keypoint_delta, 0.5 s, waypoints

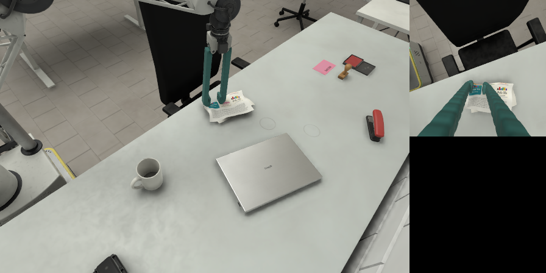R 68 744 784, 0 100 -1, 95 0 30, 39. Camera 1535, 3 79 61, 100 -4 0

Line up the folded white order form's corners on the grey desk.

R500511500504501503495501500
